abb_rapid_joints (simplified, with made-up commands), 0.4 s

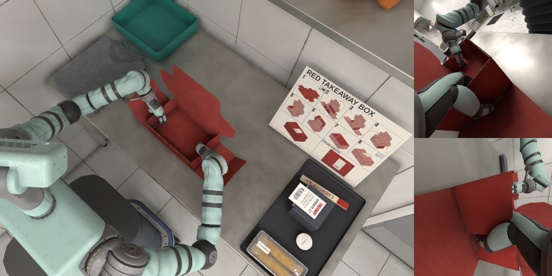R joints 34 31 -27 95 75 -68 -48, 543 -115 18, 53 0 -85, 1 100 0, 0, tips 14 39 101, 17 49 105, 4 47 104. L joints 45 30 -24 78 107 -102 -28, 509 133 22, -4 0 -100, 0 100 0, 13, tips 13 -25 104, 17 -50 105, 6 -51 105. Torso joints 241. Base. Camera 188 -396 1185, 31 25 -92, 65 -76 1
T_ROB_R: MoveAbsJ [34.2,31.2,-26.8,94.9,75.0,-68.3,-48.3], v10, fine, tool0;
T_ROB_R: g_MoveTo 0.0;
T_ROB_R: Set_thumb [13.5,38.8,101.0];
T_ROB_R: Set_index [16.6,48.6,105.0];
T_ROB_R: Set_middle [3.9,47.3,103.8];
T_ROB_L: MoveAbsJ [44.9,29.8,-24.5,78.3,106.6,-101.8,-28.1], v10, fine, tool0;
T_ROB_L: g_MoveTo 12.6;
T_ROB_L: Set_thumb [13.1,-25.0,104.3];
T_ROB_L: Set_index [17.3,-50.0,104.9];
T_ROB_L: Set_middle [5.8,-50.5,104.7];
Set_torso [240.6];
Set_base [0.0,0.0,0.0];

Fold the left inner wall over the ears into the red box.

T_ROB_R: MoveAbsJ [33.2,30.8,-26.6,94.6,73.5,-66.5,-50.4], v10, fine, tool0;
T_ROB_R: Set_thumb [15.7,56.5,91.3];
T_ROB_R: Set_index [16.4,31.7,97.2];
T_ROB_R: Set_middle [4.1,41.2,101.3];
T_ROB_L: MoveAbsJ [47.2,32.3,-24.9,81.3,110.1,-104.0,-23.5], v80, fine, tool0;
T_ROB_L: g_MoveTo 34.0;
T_ROB_L: Set_thumb [12.7,-15.6,104.3];
T_ROB_L: Set_index [17.2,-62.9,104.9];
T_ROB_L: Set_middle [3.2,-63.0,105.2];
